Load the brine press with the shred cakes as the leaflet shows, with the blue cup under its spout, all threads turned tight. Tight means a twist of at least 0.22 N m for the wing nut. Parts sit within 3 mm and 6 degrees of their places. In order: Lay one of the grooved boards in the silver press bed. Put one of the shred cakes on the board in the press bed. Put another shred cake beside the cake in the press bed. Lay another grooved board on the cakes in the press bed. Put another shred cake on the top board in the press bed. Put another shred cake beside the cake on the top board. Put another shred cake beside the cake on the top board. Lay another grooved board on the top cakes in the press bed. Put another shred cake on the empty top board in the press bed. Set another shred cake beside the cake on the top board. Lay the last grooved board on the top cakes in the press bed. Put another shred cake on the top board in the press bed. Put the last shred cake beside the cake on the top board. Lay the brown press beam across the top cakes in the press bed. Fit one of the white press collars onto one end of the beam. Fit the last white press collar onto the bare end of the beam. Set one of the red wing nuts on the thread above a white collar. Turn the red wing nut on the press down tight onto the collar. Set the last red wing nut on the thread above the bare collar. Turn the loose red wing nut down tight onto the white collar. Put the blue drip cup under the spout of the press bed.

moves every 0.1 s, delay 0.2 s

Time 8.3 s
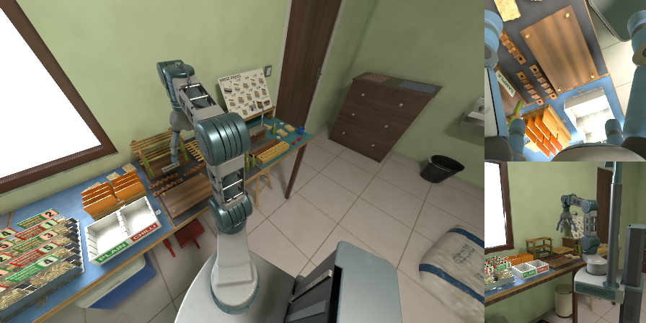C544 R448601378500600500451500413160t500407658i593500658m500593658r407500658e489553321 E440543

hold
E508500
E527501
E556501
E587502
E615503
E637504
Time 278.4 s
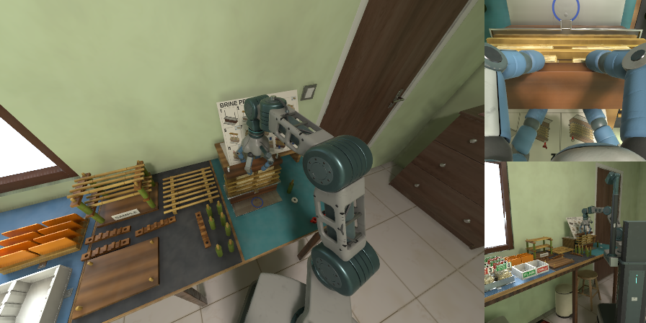C546 R512628370500600500408500540070t500456656i543500657m500545657r455500657e547561307 E525545

Rt500495500i505500500m500505500r495500500
Rt500491500i510500500m500508500r492500500
Rt500491501i510500500m500508500r492500500
Rt500495501i506500500m500504500r496500500
R500499500i502500500
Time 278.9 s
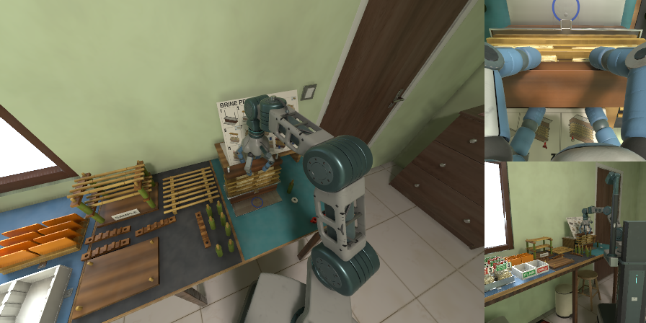C546 R512628370500600500408500540084t500449657i551500657m500552657r448500657e547561307 E525545

R500494500i499500500m500499500
R500489500
R500487500
R501489500
R501493500
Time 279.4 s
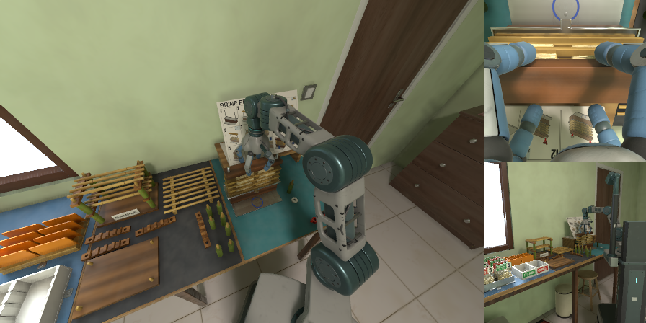C546 R512624370500600500408500540090t500445658i554500657m500555657r445500657e547561307 E525545

hold
hold
hold
hold
R504499488t500512500i488500500m500488500r512500500
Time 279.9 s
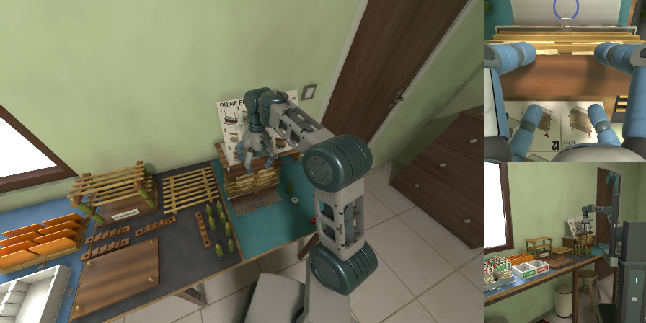C546 R512622370500600500408500540090t500445658i554500657m500554657r445500657e547561307 E525545

R509497476
R519495462t500512500i488500500m500488500r512500500
R527497454t500513500i488500500m500488500r512500500
R539504458t500513500i488500500m500488500r512500500
R549512469t500508500i488500500m500488500r512500500
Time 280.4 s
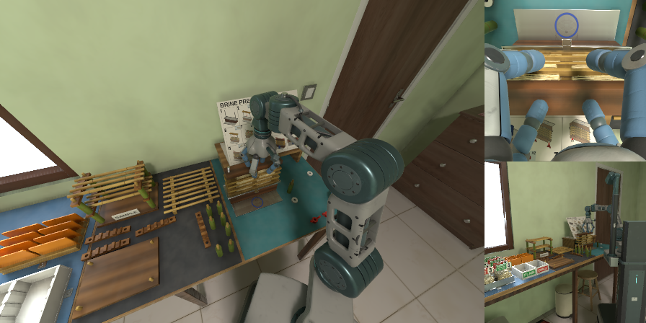C546 R519621355500600501408500540062t500460658i541500657m500541657r458500657e557555293 E525545

R555521485t500505500i495500500m500495500r505500500
R556525497i496500500m500496500r505500500
R556528504t500506498i494500498m500494498r506500498
R555530505t500501500i498500500m500498500r502500500
R550536505
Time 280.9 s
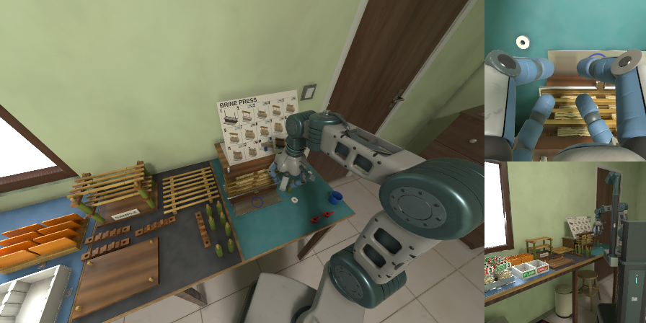C546 R547632348500600500408500540040t500471657i530500657m500530657r470500657e572553282 E525545

R542543504r499500501
R529551503t500499500
R517553501
R507543501
R501529500
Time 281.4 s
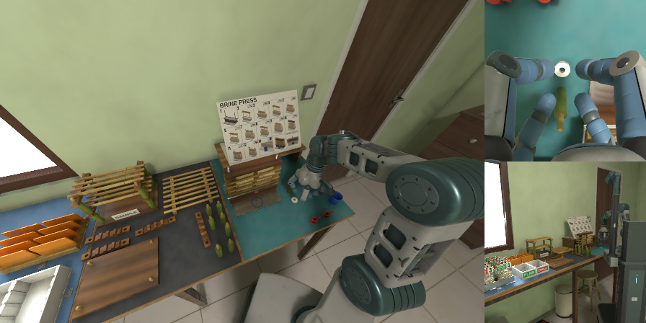C546 R567659350500600499408500540039t500471657i529500657m500529657r471500657e577555288 E525545

R499514500
R499504500
hold
hold
hold
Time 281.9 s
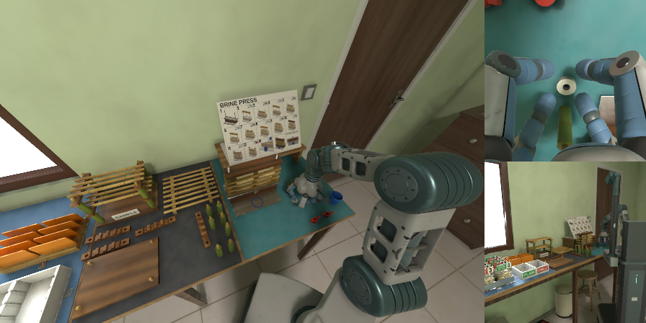C546 R567664350500600500408500540039t500471657i529500657m500529657r471500657e576557292 E525545

R500500500500501500500
hold
hold
hold
hold
hold
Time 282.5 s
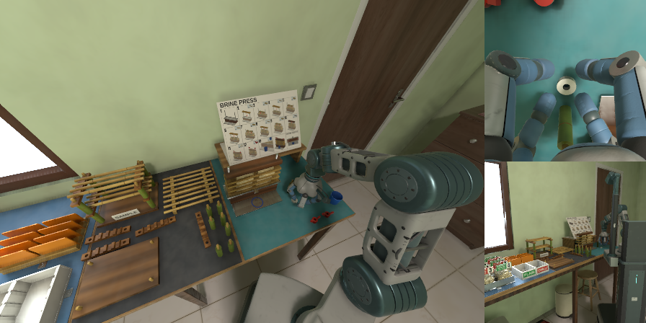C546 R567664350500600500409500541039t500471657i529500657m500529657r471500657e576557292 E525545

hold
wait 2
R496504508
R493509516
R492515518
R494519513
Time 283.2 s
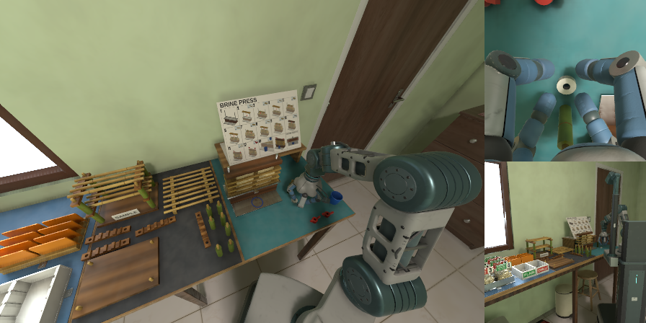C546 R565666354500600500409500541039t500471657i529500657m500529657r471500657e575558296 E525545

R497519507
R499517502
R501510500
hold
hold
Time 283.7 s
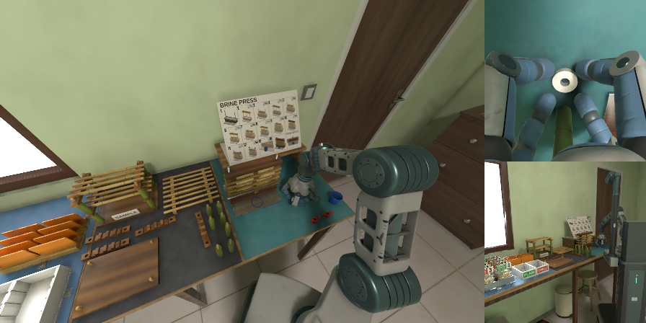C546 R564674357500600500409500541039t500471657i529500657m500529657r471500657e573562303 E525545

R501500500t500512500i488500500m500488500r511500500
R501498500
R500498500t500512500i488500500m500488500r512500500
Rt500501499i497500499m500496499r504500499
Rt500504497i493500496m500492495r506500496
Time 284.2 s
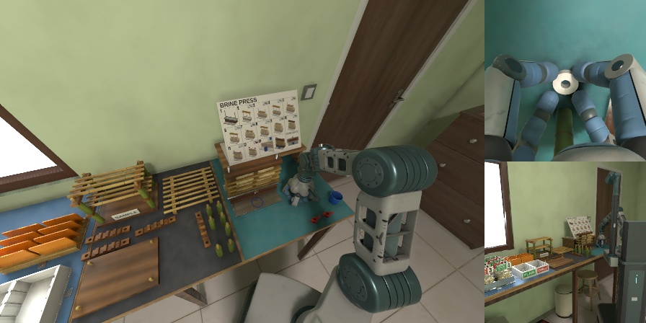C546 R564674357500600500409500541023t500480658i521500658m500522658r478500658e573562303 E525545

hold
Rm500494496
Rt500503499i495500498m500496498r504500498
Rt500503499i496500498m500497499r504500499
Rt500503499i495500498m500495499r504500499
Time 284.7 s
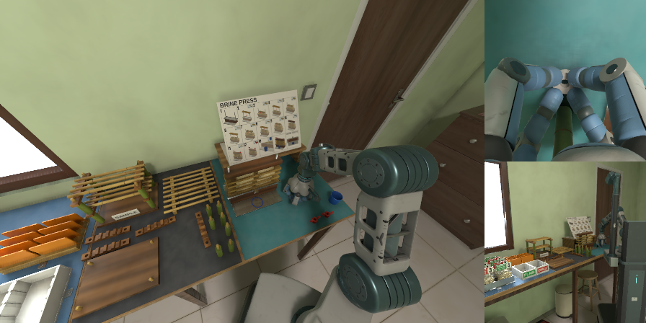C546 R564673357500600500409500541012t500484655i514500655m500515655r484500655e573562303 E525545

Rt500503499i495500498m500494498r505500498
R500499499t500503499i494500497m500493497r507500497
R501491499t500504498i492500496m500492496r508500496e504499493
R500478500m500492496r508500496
R499462500t500505497i491500495m500491495r510500495
R497450500t500506497i489500494m500490494r511500494
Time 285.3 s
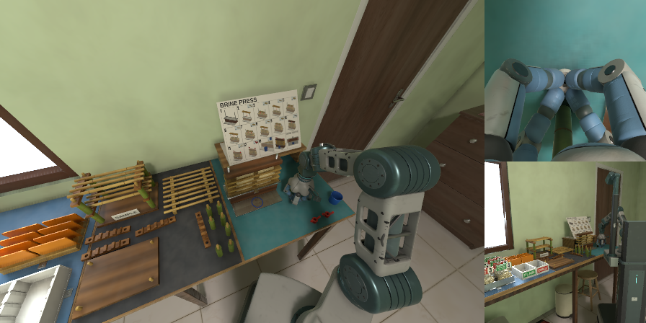C546 R564669357500600500409500541009t500485655i514500655m500514655r485500655e574561300 E525545

R494444500500499500500t500507496i488500493m500489493r512500493
R491442499500498500500i487500493m500487493r513500493
R485443499499496500500t500508496i486500492m500486492r514500492
R480444499499495500500t500509495i485500491m500485491r515500491
R476446501499494500500t500510495i484500491m500484491r516500491
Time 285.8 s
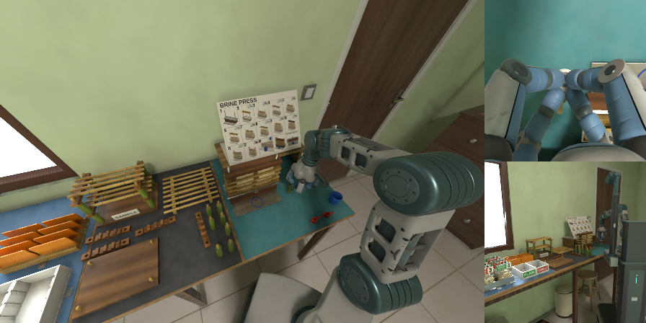C546 R561643357500600501408500539009t500485655i514500655m500514655r485500655e574555288 E525545

R473449505500494500500t500510494i483500490m500483490r517500490
R470456518500494500500t500511494i482500489m500482489r518500489
R470466531499495500500t500512493i481500488m500481488r519500488
R472480543t500513493i480500487m500480487r520500487
R477491547t500513492i479500486m500479486r521500486
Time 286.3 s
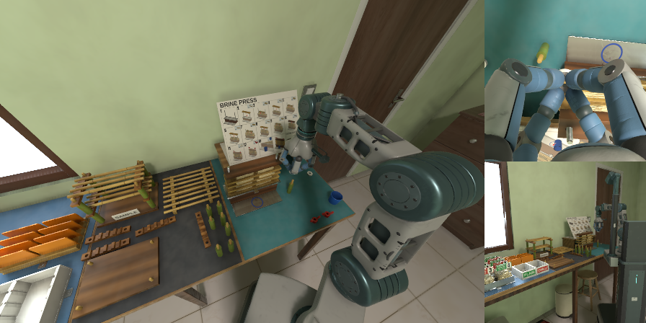C546 R546615363500600500404500528009t500485655i514500655m500514655r485500655e566555294 E525545

R483498538500499500500t500514492i478500486m500478486r522500486
R489501526t500515491i477500485m500477485r523500485
R496504513i476500484m500476484r524500484
R499506505t500516490i475500483m500475483r525500483
R500504501t500517490i474500482m500474482r526500482
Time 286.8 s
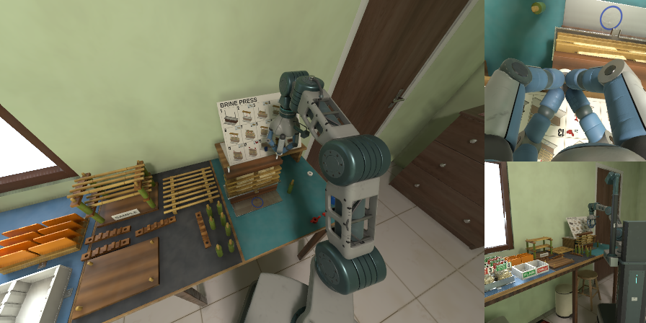C546 R538613379500600499404500527009t500485655i514500655m500514655r485500655e556562312 E525545

R500502500t500517489i473500481m500473481r527500481
Rt500518488i472500480m500472480r528500480
Rt500519488i471500479m500471479r529500479
hold
Rt500520487i469500477m500470477r531500477
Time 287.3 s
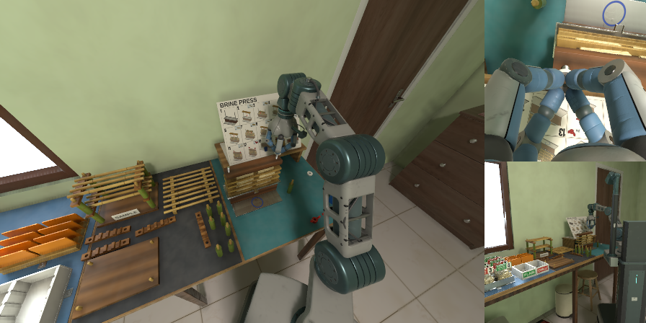C546 R538614380500600500404500527009t500485655i514500655m500514655r485500655e556562312 E525545

R500501499500502500500t500521486i469500476m500469476r532500476
R499503499500504500500i468500475m500468475
R499504500500506500500t500522485i467500474m500467474r533500474
R500503500500508500500
R500503500500510500500
R500503500500510500500e503502499
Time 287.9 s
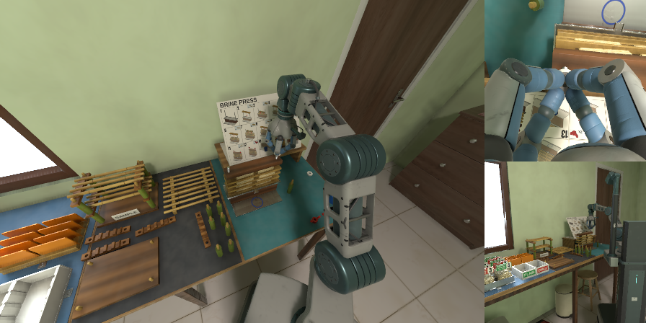C546 R537616380500600500406500534009t500485655i514500655m500514655r485500655e556562311 E525545

R500503500500510500500
R501502500500509500500
R500501500500505500500
hold
hold
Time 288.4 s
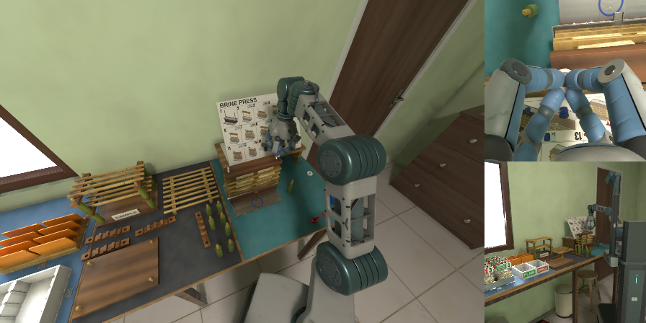C546 R537617380500600500413500550009t500485655i514500655m500514655r485500655e556563311 E525545

hold
hold
R500505500
R500510500
R500511500
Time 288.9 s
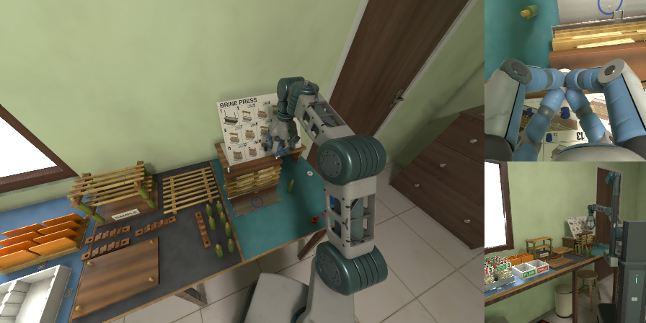C546 R537618380500600500413500550009t500485655i514500655m500514655r485500655e556563311 E525545

R500508500
R500504500
hold
hold
hold
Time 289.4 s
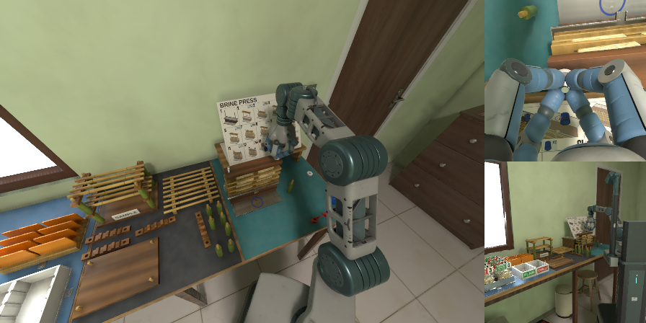C546 R537622380500600500413500550009t500485655i514500655m500514655r485500655e557563311 E525545

Rm500467475r533500475
Rt500515490i476500483m500476483r524500483
Rt500501498i495500496m500495496r506500496
Rt500491502i510500502m500510502r491500502
Rt500489503i512500503m500512503r489500503
Rt500489504i514500504m500513504r487500504
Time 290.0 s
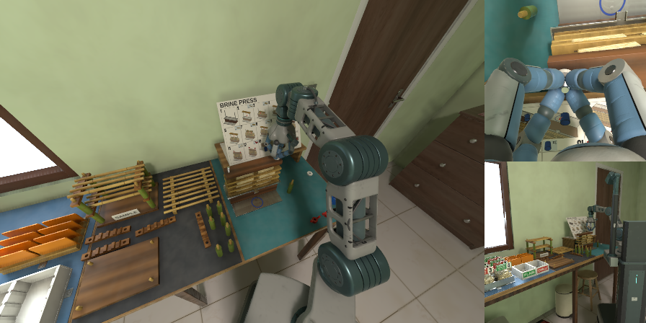C546 R537622380500600500413500550011t500484654i514500654m500514654r485500654e557563311 E525545

Rt500495501i507500502m500506502r494500502
Rt500499501i502500501
Rt500501500
Ri499500500
hold
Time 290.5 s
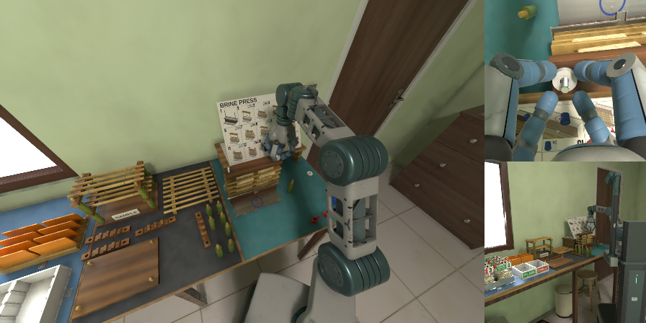C546 R537622380500600500413500550031t500475658i526500658m500525657r474500657e557563311 E525545

hold
R500489500t500496500i504500500m500504500r497500500
R502478501e494497501
R507474502r497500500e495498503
R513478505e499501505
R525496509500499500500
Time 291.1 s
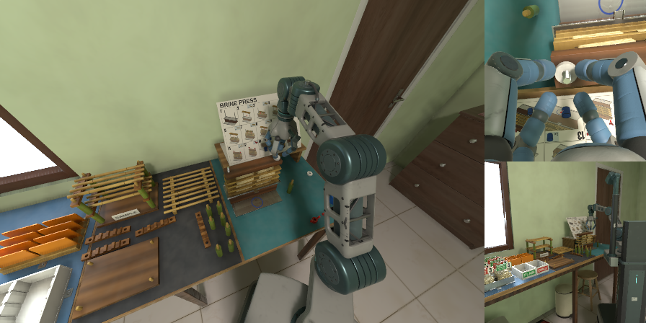C546 R539614380500600500413500550038t500471658i529500658m500529657r472500657e556562312 E525545

R534516512500498500500
R540532513500498500500
R541539514500498500500e517504506
R541542514500498500500e516506508
R540542514501498500500
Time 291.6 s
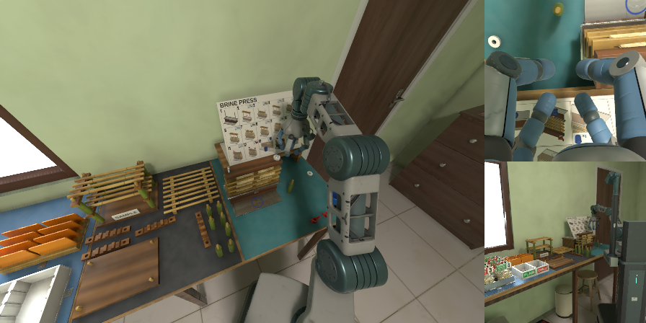C546 R556623387500600499412500547039t500471658i529500658m500529657r471500658e563565316 E525545

R542542514501498500500
R542542514501498500500
R541542514500498500500
R540541514500498499500
R540541514501498499500
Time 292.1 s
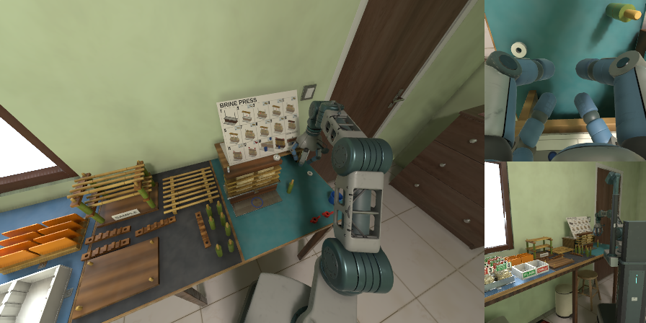C546 R580648395499600499410500543039t500471658i529500658m500529657r471500658e573573323 E525545

R537538513501498500500
R528529510
R519519507501499499500
R509509504501499499500
hold
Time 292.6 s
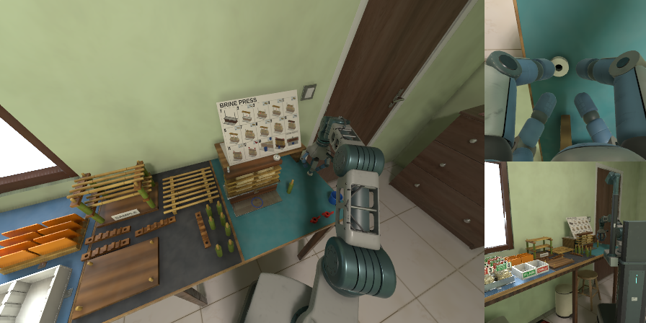C546 R595664400500600499409500541039t500471658i529500658m500529657r471500658e581585331 E525545

hold
hold
R499510500
R499521500
R499525500
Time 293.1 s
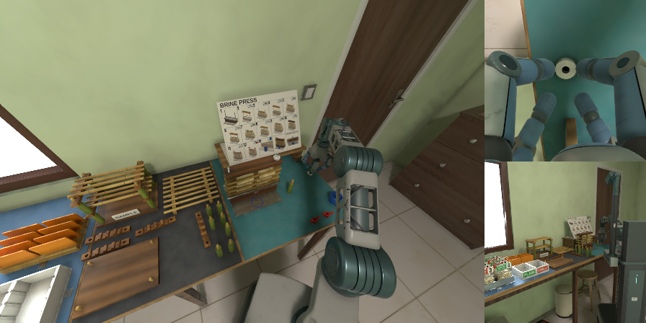C546 R596666401500600500409500540039t500471658i529500658m500529657r471500658e582586332 E525545

R500522500
R500513500
hold
hold
R500499500t500512500i488500500m500488500r512500500
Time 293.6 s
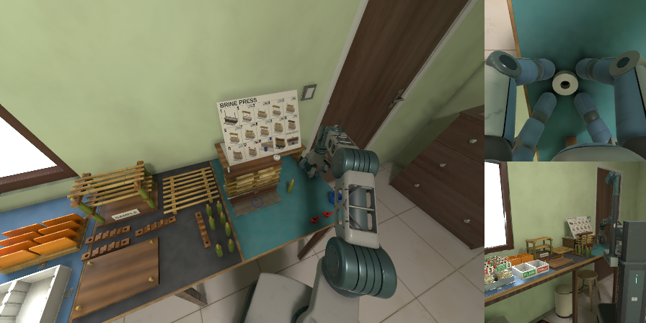C546 R596674401500600500409500541039t500471658i530500658m500529657r471500657e582589333 E525545

R500498500
R500497500t500513500i487500500m500488500r512500500
R500498500t500505498i493500497m500493497r506500497
Rt500504496i494500495m500493495r506500495
Rt500503497i493500496m500493496r507500496
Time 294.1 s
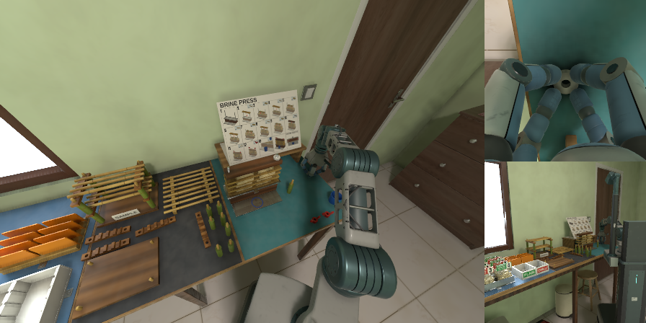C546 R596673401500600500409500540016t500483658i518500658m500519658r482500658e582588333 E525545

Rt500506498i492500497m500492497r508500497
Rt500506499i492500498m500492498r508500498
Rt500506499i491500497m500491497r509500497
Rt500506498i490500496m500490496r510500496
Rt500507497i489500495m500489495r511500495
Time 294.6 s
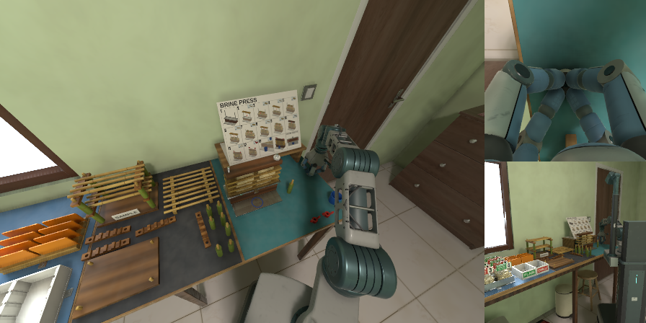C546 R596673401500600500409500541009t500487656i514500656m500515656r486500656e582588333 E525545

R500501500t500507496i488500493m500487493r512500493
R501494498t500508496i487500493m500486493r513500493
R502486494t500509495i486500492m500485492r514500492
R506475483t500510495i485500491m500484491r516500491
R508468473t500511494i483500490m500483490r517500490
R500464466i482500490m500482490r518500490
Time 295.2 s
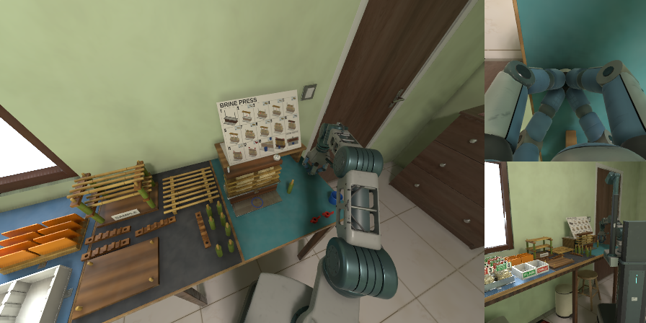C546 R597668397500600500409500540009t500487656i514500656m500515656r486500656e583583329 E525545

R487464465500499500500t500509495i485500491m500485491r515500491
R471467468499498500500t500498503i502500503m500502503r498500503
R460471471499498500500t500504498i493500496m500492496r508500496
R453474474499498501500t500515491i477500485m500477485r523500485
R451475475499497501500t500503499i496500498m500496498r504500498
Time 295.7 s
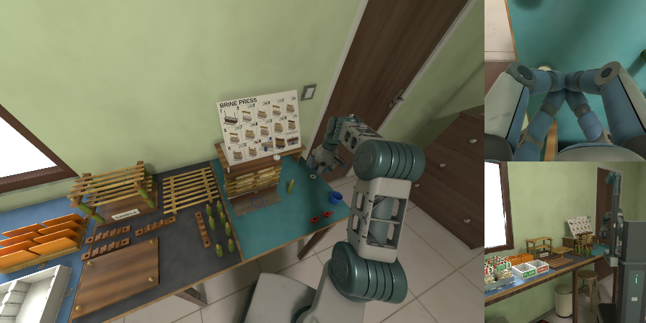C546 R588650380501600501408500539004t500489657i511500656m500512656r489500656e578564311 E525545

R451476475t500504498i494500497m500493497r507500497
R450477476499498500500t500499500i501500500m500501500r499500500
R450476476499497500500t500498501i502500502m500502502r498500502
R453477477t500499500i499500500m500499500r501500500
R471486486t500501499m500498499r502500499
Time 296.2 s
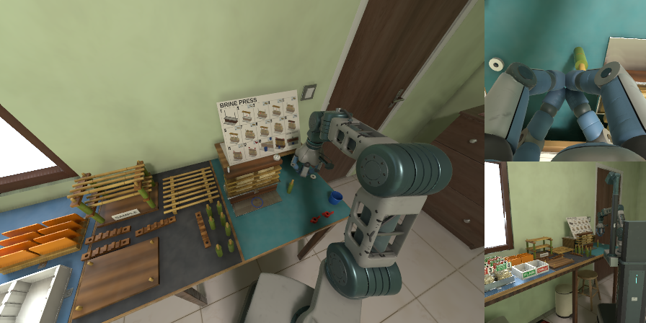C546 R562637367501600501406500535005t500488656i512500656m500512656r488500656e569556296 E525545

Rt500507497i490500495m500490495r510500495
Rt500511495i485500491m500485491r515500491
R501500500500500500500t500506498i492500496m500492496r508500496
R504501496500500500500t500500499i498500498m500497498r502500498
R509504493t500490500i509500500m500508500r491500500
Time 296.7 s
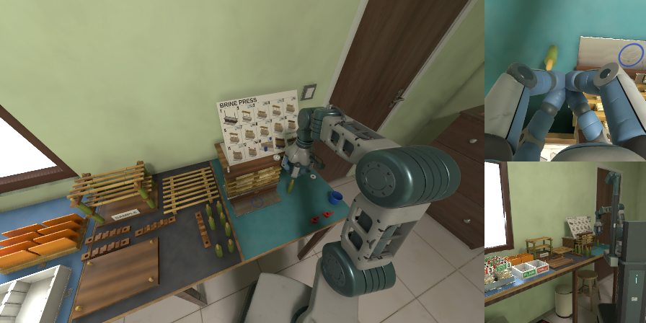C546 R555633363501600501406500534002t500490656i510500655m500511656r490500656e566554293 E525545

R519510501499501501500t500483501i517500501m500517501r483500501
R527517513t500483502i518500502m500517502r482500502
R533524524500501500500
R536527529500502500500i506500501r494500501
R537527530t500499500m500502500
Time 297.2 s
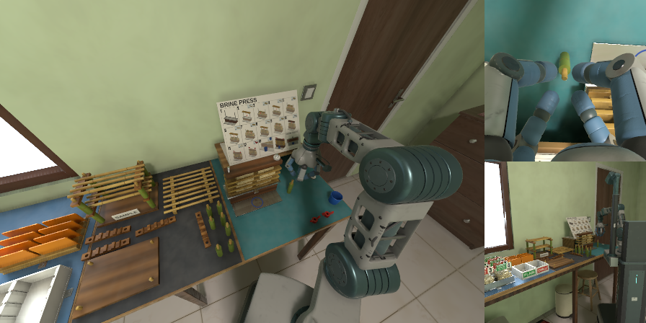C546 R566640367500600499406500535037t500471658i528500657m500527657r472500657e570556298 E525545

R538528532501502500500
R539528532t500501500
R538527531501502499500
R537527531501502499500
R534525530
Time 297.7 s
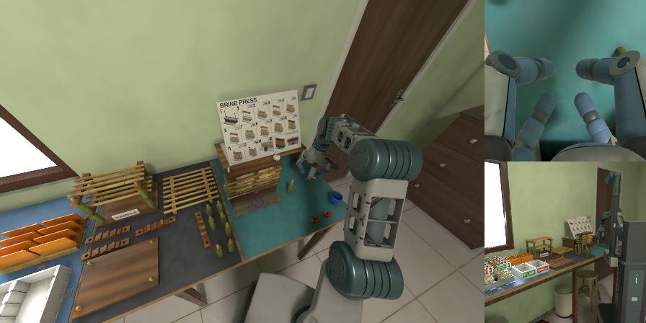C546 R586655384499600499408500539039t500471658i530500657m500529657r471500658e578568316 E525545

R527520523501501500500
R519513516
R509506509501501499500
R502502503
hold
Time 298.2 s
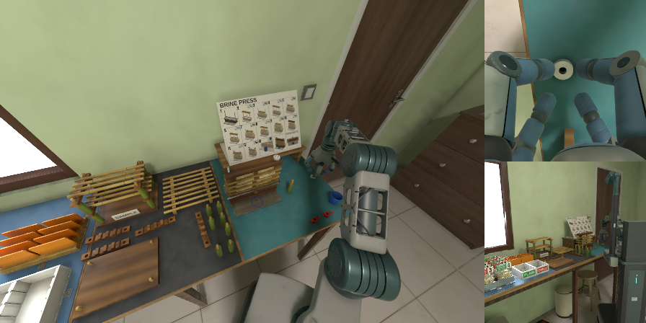C546 R598664394499600499409500540039t500471658i530500657m500529657r471500658e583580327 E525545

hold
hold
R500511500
R501522500
R501525501
